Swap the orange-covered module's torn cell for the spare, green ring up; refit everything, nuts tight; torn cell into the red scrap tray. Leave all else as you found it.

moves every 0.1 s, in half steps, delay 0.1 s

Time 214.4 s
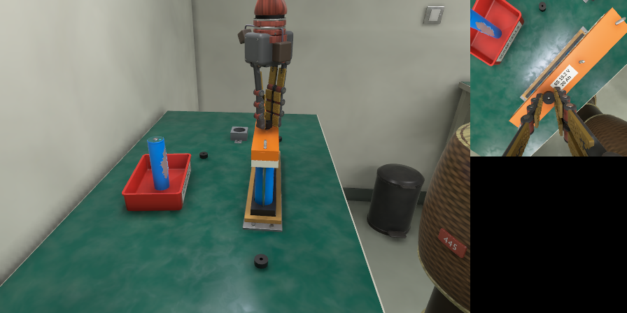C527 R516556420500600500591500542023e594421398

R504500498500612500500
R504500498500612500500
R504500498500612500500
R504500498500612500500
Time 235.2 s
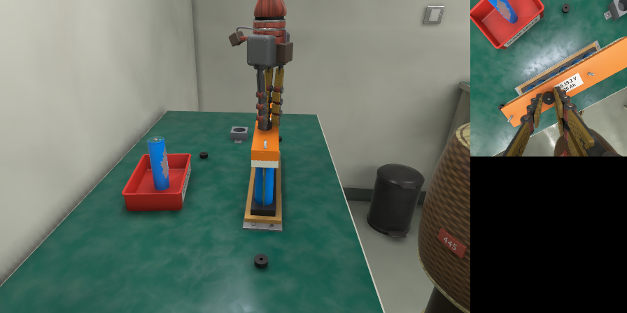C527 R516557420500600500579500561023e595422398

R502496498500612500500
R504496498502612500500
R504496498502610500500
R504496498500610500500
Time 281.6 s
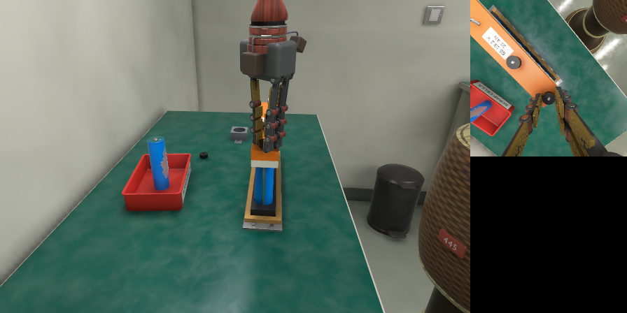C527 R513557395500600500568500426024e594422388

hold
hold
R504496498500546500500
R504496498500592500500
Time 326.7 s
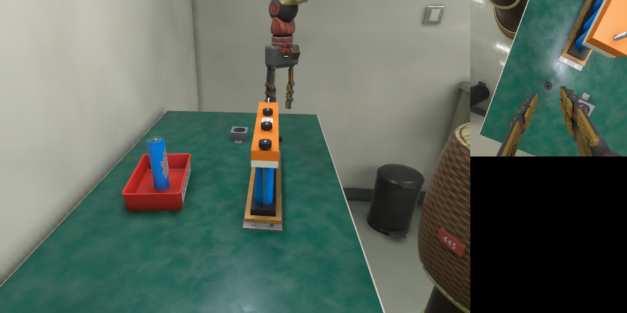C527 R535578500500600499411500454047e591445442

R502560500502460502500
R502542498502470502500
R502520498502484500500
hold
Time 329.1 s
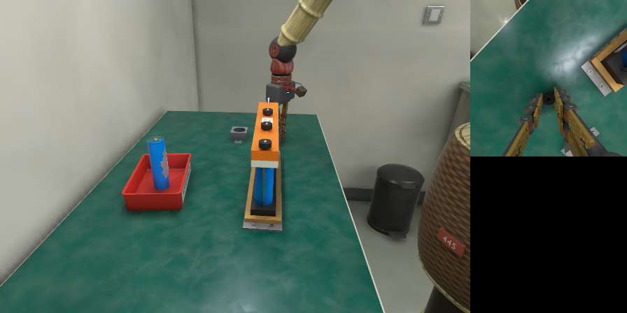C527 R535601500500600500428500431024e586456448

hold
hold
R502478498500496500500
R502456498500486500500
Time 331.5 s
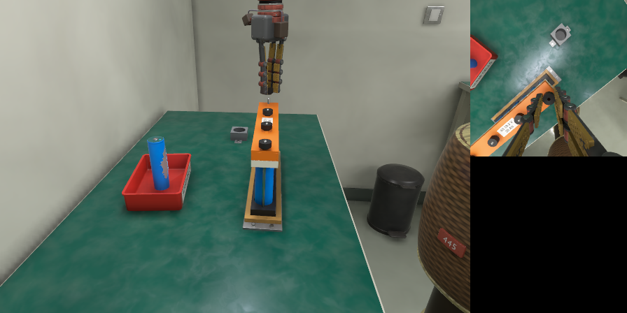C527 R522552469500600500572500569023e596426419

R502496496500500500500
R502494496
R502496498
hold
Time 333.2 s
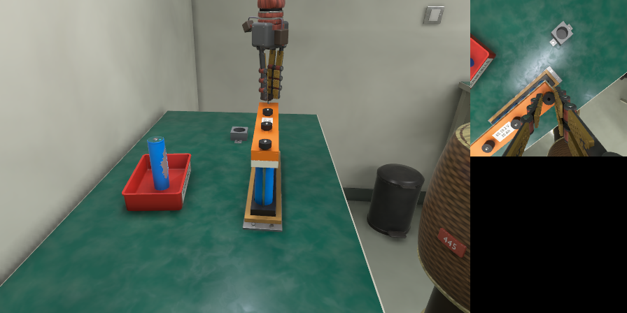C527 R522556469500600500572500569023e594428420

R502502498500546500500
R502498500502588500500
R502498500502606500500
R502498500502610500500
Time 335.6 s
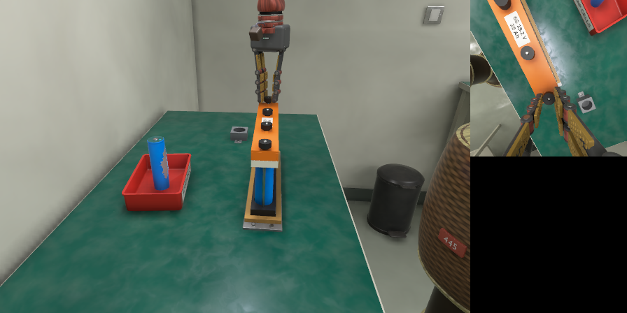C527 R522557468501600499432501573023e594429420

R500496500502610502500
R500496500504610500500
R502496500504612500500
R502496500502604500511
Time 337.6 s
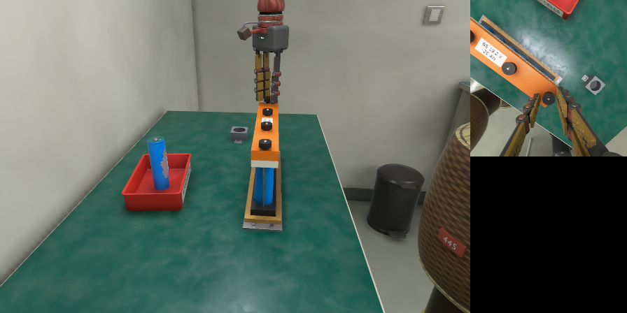C527 R522557469500600500428500570034e594428420

R504496498500390500500
R504496496498388500500
R504496498498388500500
R502496500500390500500
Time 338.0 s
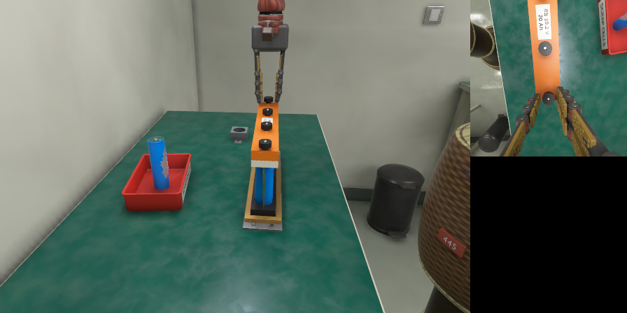C527 R522557469500600500400500493034e594428420

R502496498500390500500
R502496498500390500500
R502496498500388500500
R504496498498388500500
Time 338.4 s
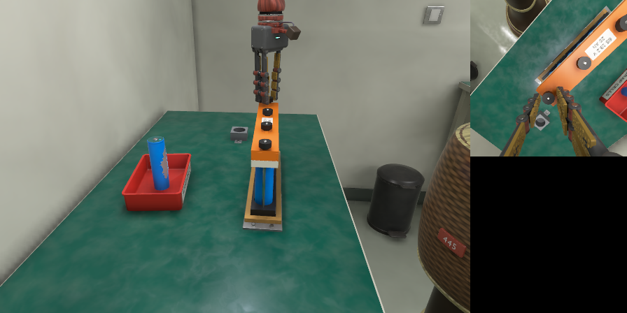C527 R522557469500600500438500422034e594428420

R504496498498390500500
R502496498500390500500
R502496498500388500500
R502496498500388500500
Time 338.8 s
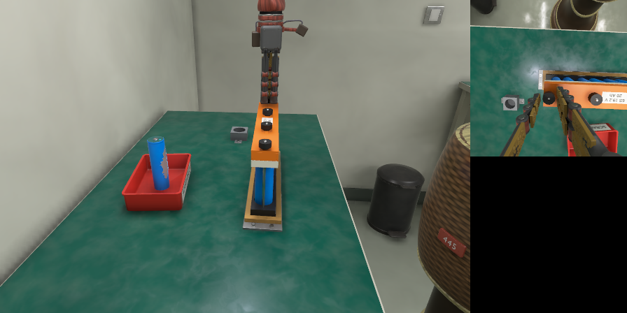C527 R522557469500600500517500401034e594428420

R502498498500390500500
R502496498500390500500
R504496498500390500500
R504496498500390500500
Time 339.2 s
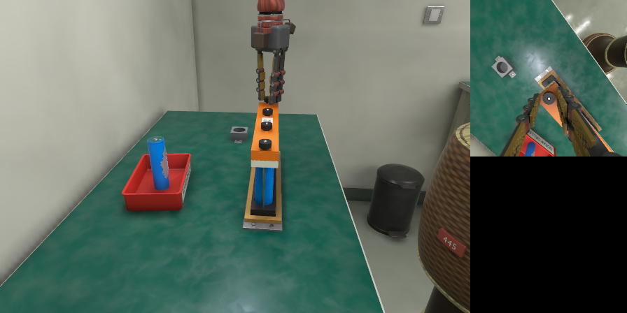C527 R522557469500600500589500455034e594428420

R504496498498388500500
R502496498498388500500
R502496500500390500480
R502496498500390500500
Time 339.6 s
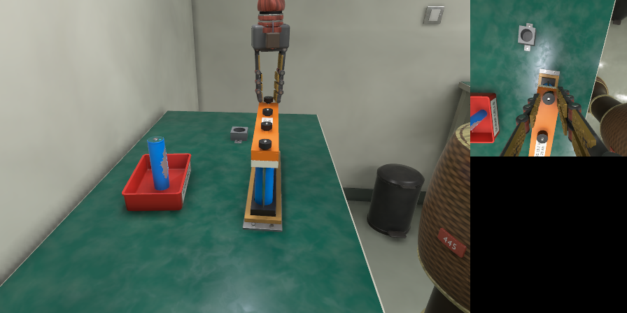C527 R522557469500600500596500526034e594428420

R502496498500396500500
R504496498500434500500
R504496498
hold
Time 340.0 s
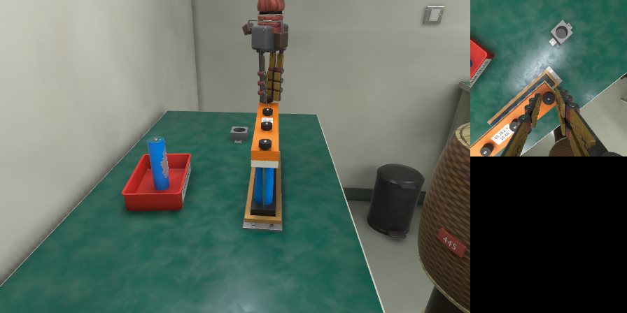C527 R522557469500600500572500570024e594428420

hold
hold
hold
R502496498500546500500
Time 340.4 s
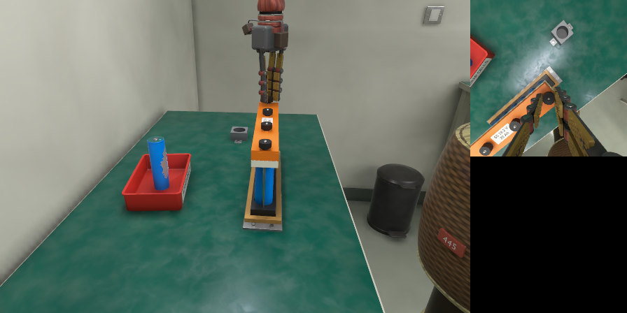C527 R522557469500600500575500566023e594428420

R502496498500592500500
R504496498500610502500
R504496498502612502500
R502496498502612500500
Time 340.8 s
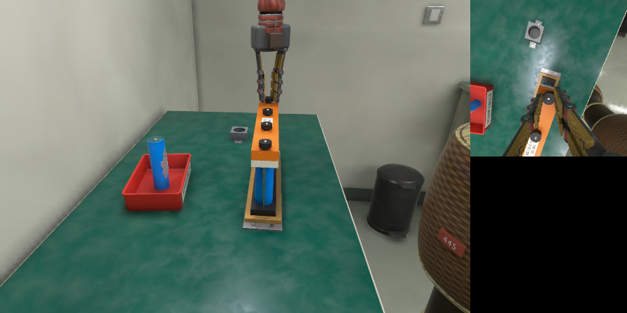C527 R522557469500600500600500490023e594428420

R502496498500610500500
R502496498500610500500
R502496498502612500500
R502496498502612500500
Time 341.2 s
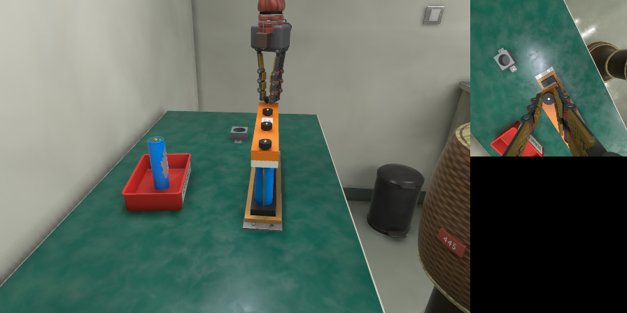C527 R522557469500600500559500420023e594428420

R502496498500610500500
R502496498500610500500
R502496498502612500500
R502496498502612500500
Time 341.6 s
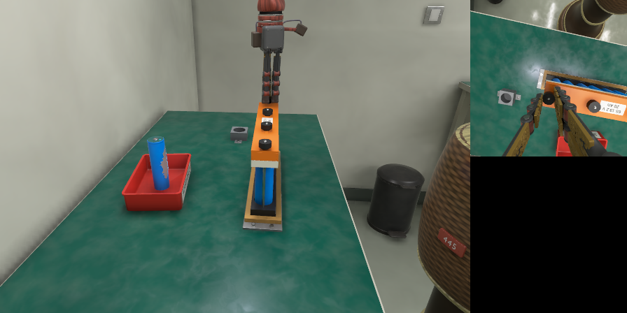C527 R522557469500600500491500400023e594429420

R502496498502610502500
R502496498502610502500
R502496498502612500500
R502496498502612500500
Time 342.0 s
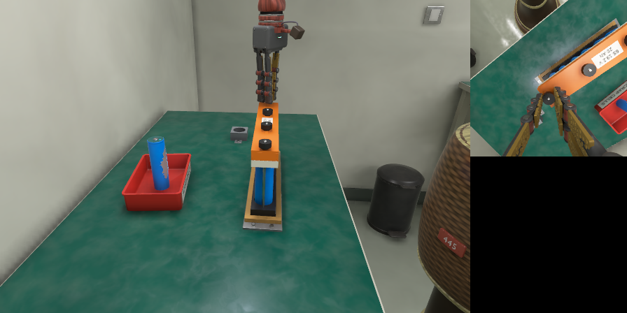C527 R522557469500600500420500440023e594429420

R502496498502610500500
R502496500502610500500
R502496500502612500500
R502496500502612500500
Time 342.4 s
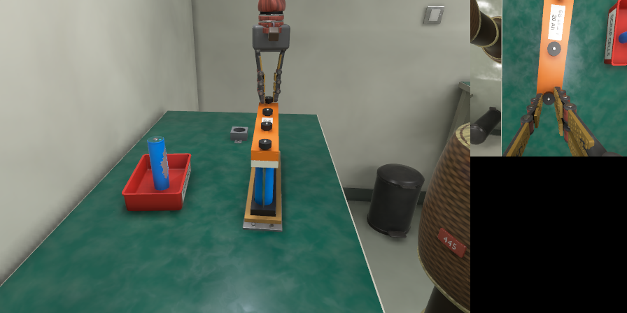C527 R522557468500600500405500530023e594429420

R502496500502610500500
R502496500502610500500
R502496500502612500500
R502496500502612500500
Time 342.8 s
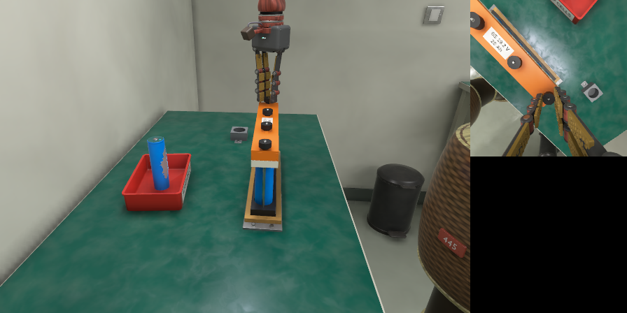C527 R522557468500600500449500586023e594429420

R502496500502612500500
R502496500502610500500
R504496500502602500511
R504496498502566500500
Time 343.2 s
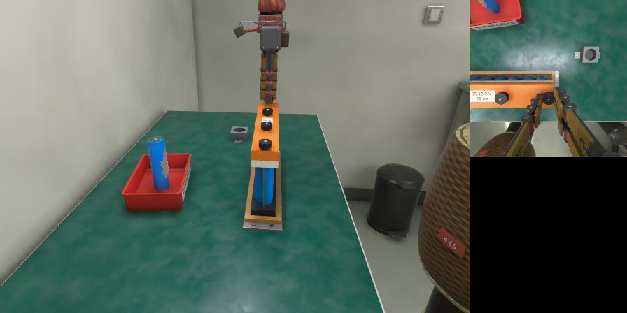C527 R522557469500600500527500596023e594429420

Re488498503
hold
hold
R502498498500500500500
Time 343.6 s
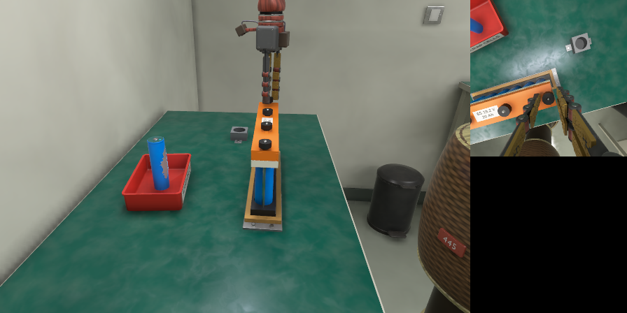C527 R522557469500600500537500593034e594428420

hold
hold
R504496498
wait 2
R502496498500454500500
R502496498500406500500
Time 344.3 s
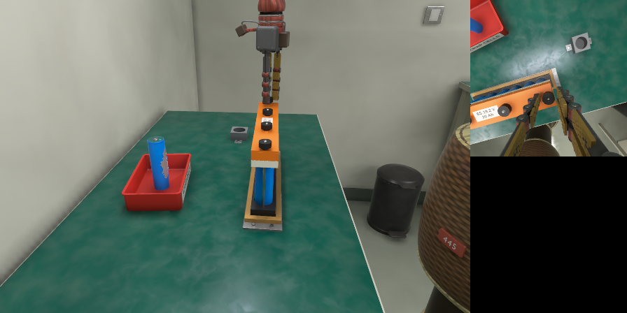C527 R522557469500600500514500599034e594428420

R502496498500390500500
R502496498500390500500
R504496498498388500500
R504496498498388500500
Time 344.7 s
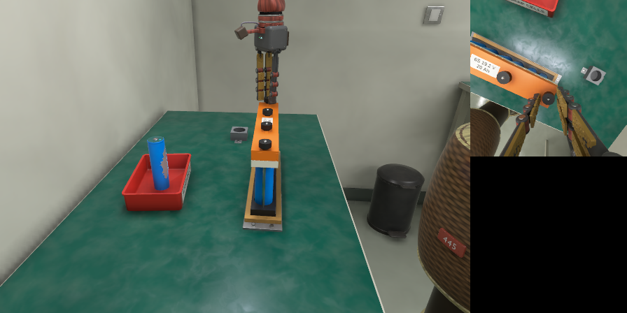C527 R522557468500600500444500583034e594428420

R502496500500390500500
R502496498500390500500
R502496498500388500500
R504496498500388500500
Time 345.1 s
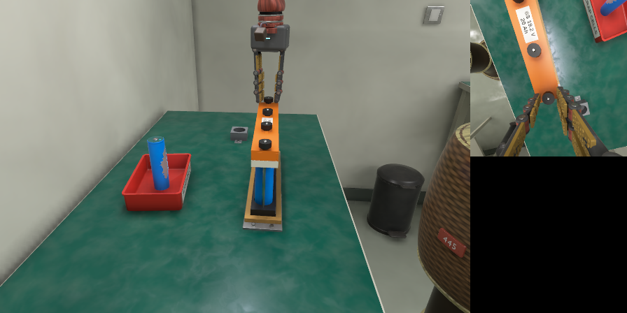C527 R522557469500600500400500504034e594428420

R504496498498390500500
R502496498498390500500
R502498500500390500500
R502498498500388500500
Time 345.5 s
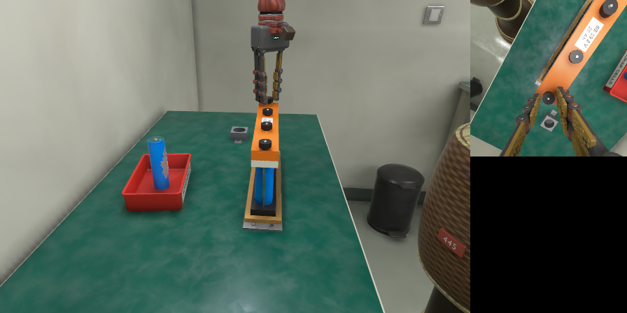C527 R522557469500600500430500429034e594428420

R502496498500388500500
R502494498500390500500
R504496498500390500500
R504496498500388500500
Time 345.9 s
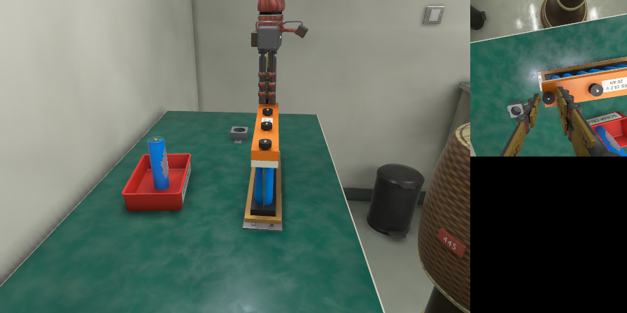C527 R522557469500600500506500400034e594428420

R502496498500388500500
R502496498500390500500
R502496498500390500500
R502496498498390500500
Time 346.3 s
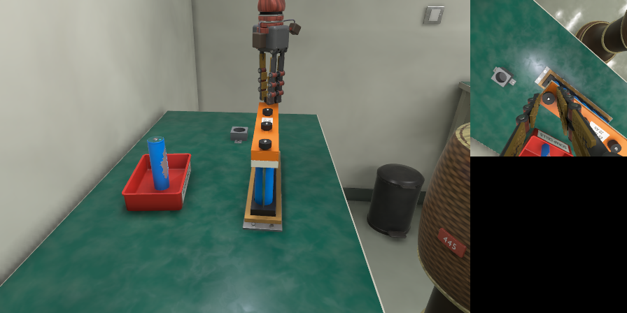C527 R522557468500600500571500430034e594428420

R502496498498390500500
R502496500500388500500
R502496498500388500500
R502496498500390500480
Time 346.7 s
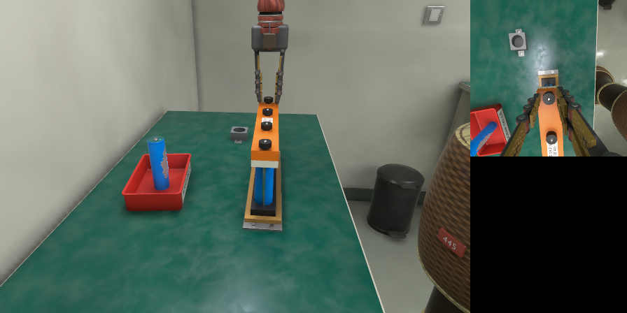C527 R522557469500600500600500506034e594428420

R504496498500390500500
R504496498500396500500
R504496498500434500500
hold
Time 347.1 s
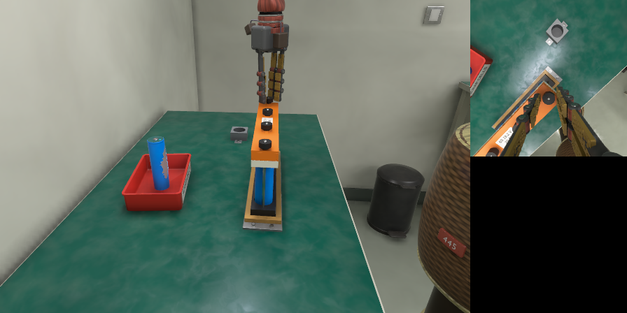C527 R522557468500600500573499569027e594428419

hold
hold
hold
hold
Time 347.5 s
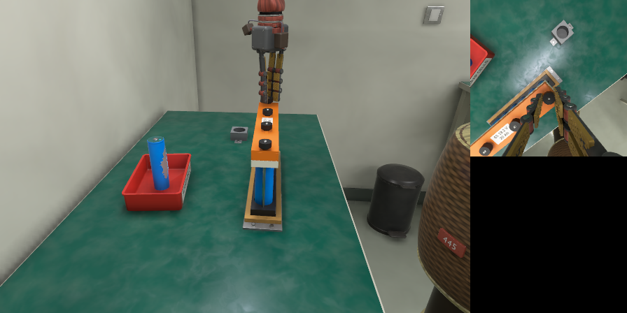C527 R522557468500600500572500569023e594428419

R502496500500546500500
R502496500500592500500
R504496500500610502500
R504496500502612500500
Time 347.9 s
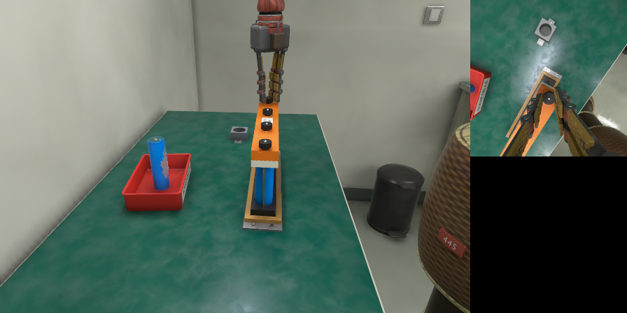C527 R522557468500600500597500523023e594429420

R504496498502612500500
R504496498502612500500
R504496498502612500500
R504496498502612500500
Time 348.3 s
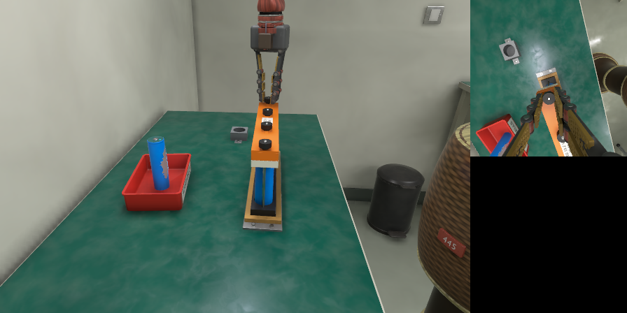C527 R522557469500600500575500434023e594428420

R504496498502612500500
R504496498502612500500
R504496498502612500500
R502496498502612500500
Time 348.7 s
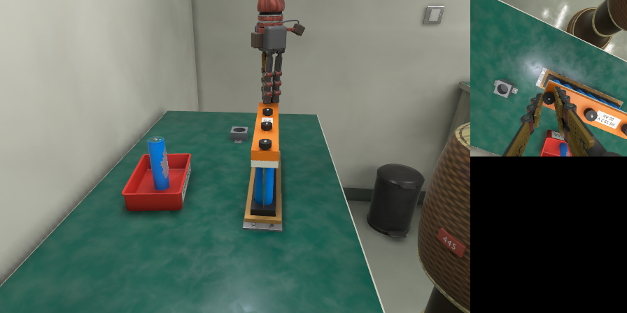C527 R522557469500600500512500401023e594429420

R502496496502612500500
R502496496502610500500
R502496496502610500500
R502496496502612500500
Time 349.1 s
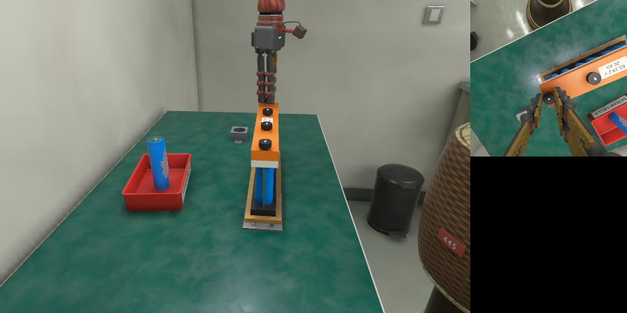C527 R522557469500600499427500432023e594429420

R502496496502612500500
R502496498502610500500
R500496498502610500500
R500496498502612500500
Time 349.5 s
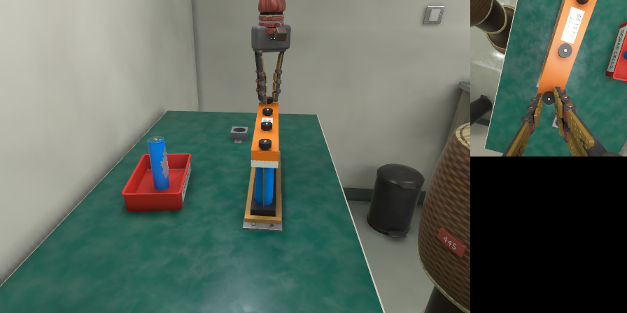C527 R522557469500600500400500498023e594429420

R500496498502612500500
R500496498502610500500
R500496498500610500500
R500496498500612500500
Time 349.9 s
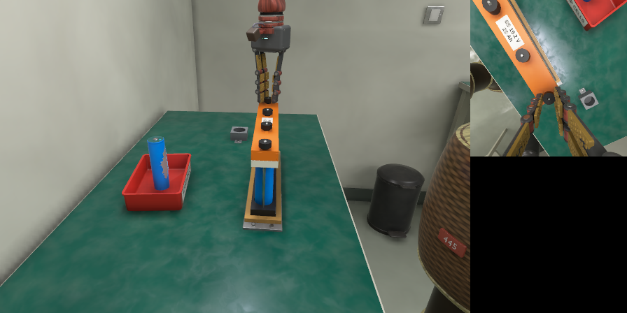C527 R522557468500600500440500580023e594429420

R502496500502612500500
R502496500502610500500
R502496500502610500500
R502496500502604500511
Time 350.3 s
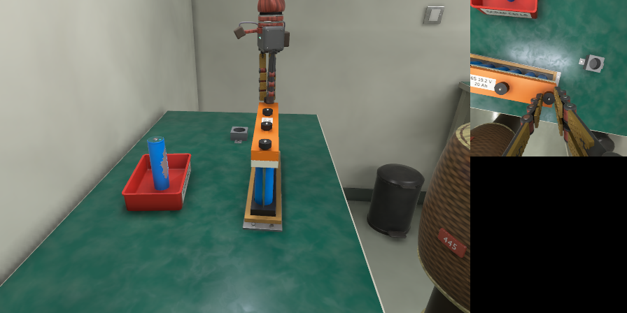C527 R522557468500600500508500600023e594429420

R502496500502566500500
hold
hold
R502496500502500500500
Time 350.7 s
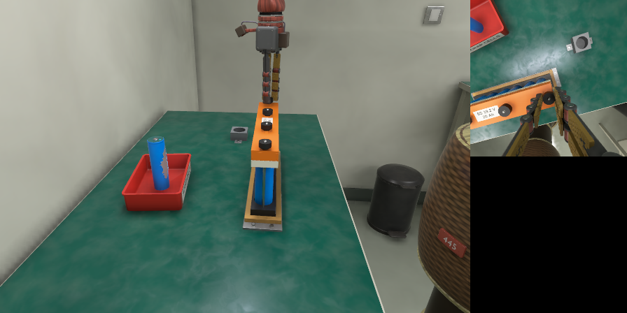C527 R522557469500600500537500593029e594429420

hold
hold
R504496496
hold
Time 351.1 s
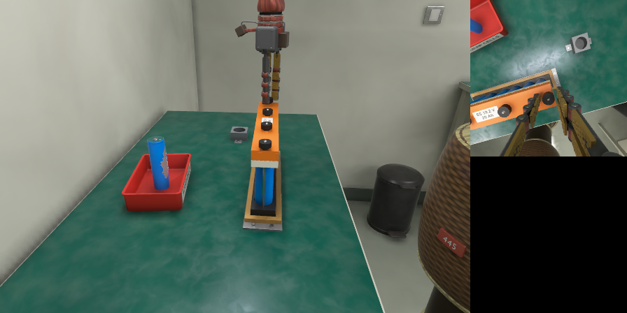C527 R522557469500600500537500593034e594429420

hold
hold
R502496498500454500500
R502496498500406500500
R502496498498390500500
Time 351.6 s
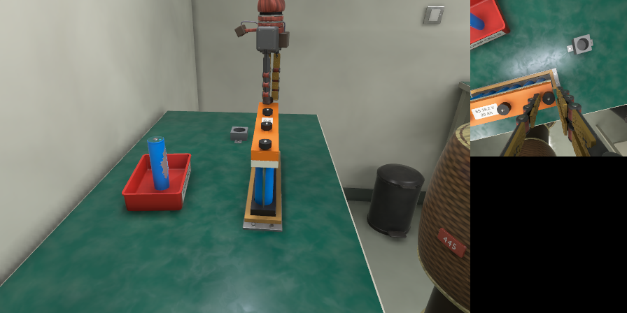C527 R522557468500600500514500599034e594429419

R504498498498390500500
R504498500500388500500
R504496498500388500500
R502494498498390500500
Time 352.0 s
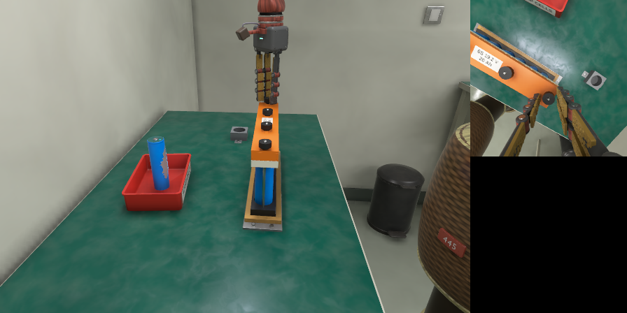C527 R522557469500600500428500570034e594429419

R502496498498390500500
R502498500500388500500
R502496498500388500500
R502496498500390500500
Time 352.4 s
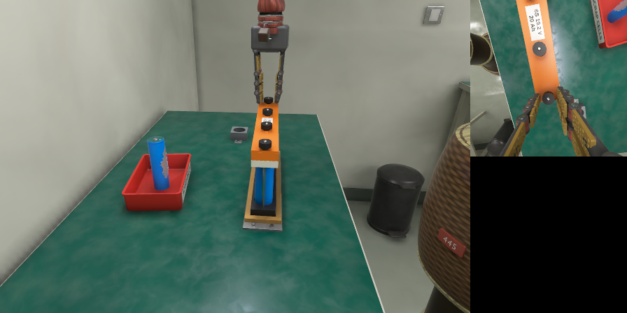C527 R522557469500600500400500493034e594429420

R504496498498390500500
R504496498498388500500
R502496500500388500500
R502496498500390500500
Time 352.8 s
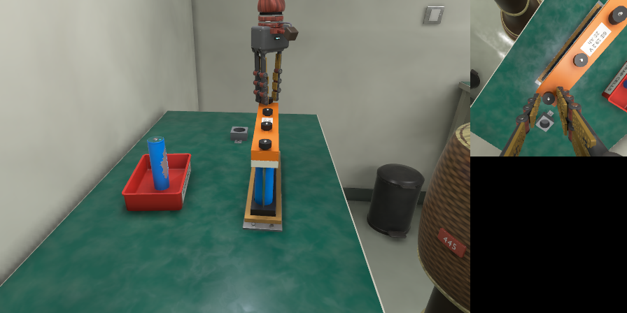C527 R522557469500600500430500428034e594429420

R502496498500390500500
R502496498500390500500
R504498498500390500500
R504496498498388500500
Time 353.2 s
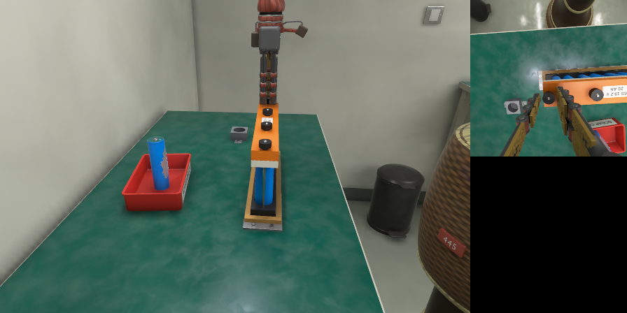C527 R522557469500600500506500400034e594429420

R502496498498388500500
R502496498500390500500
R502498498500390500500
R502496498500388500500
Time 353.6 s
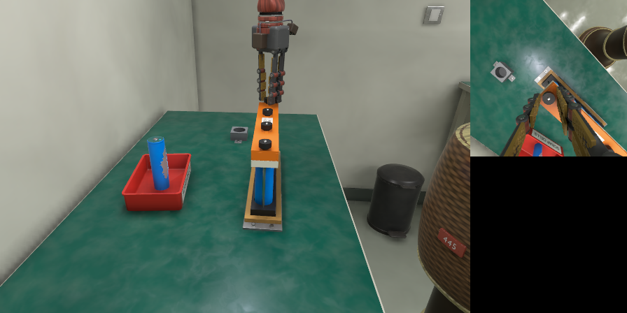C527 R522557469500600500584500446034e594429420

R502496498500388500500
R504496498500390500500
R504496498498390500480
R502496498498390500500
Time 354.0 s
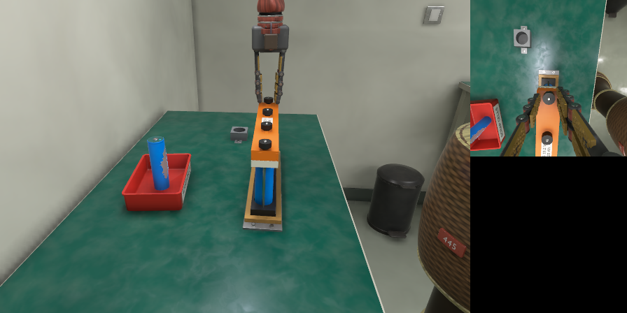C527 R522557468500600500596500527034e594429420

R502496500500396502500
R502496498500434502500
hold
hold
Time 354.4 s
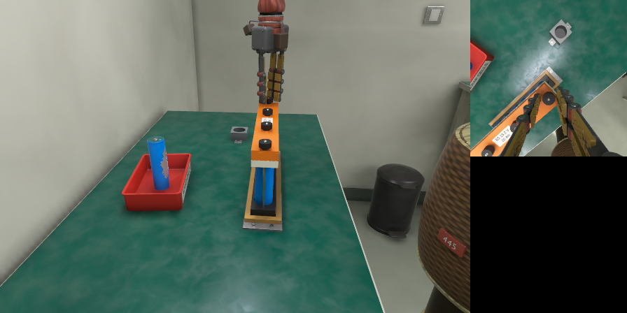C527 R522557469500600500572500569028e594429420

Re486496509
R502496498500500500500
hold
hold
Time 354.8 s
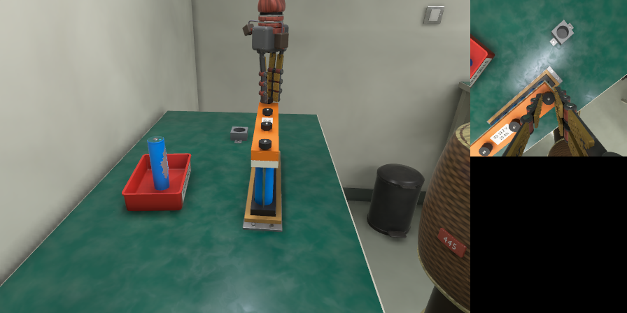C527 R522557469500600500572500570023e594428420

R502496498500546500500
R502496498500594500500
R502496498500610500500
R502496498502610500500
